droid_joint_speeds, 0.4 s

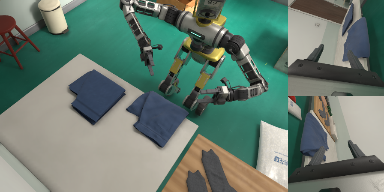R joints 117 57 -130 129 -49 -24 -124, 464 -64 153, 62 78 -5, 7 0 100, 75. L joints 1 53 15 120 -71 44 -126, 456 245 152, 66 -75 -5, -7 0 -100, 77. Torso joints 230. Base. Camera 1133 383 1052, -45 -34 -82, -62 79 2

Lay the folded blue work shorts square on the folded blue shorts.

[0.01, 0.00, -0.01, 0.00, 0.00, 0.00, 0.01, 0.32, 0.00, 0.00, 0.00, 0.00, 0.00, 0.00, 0.00, 0.30, -0.090, 0.000, 0.000, 0.000]
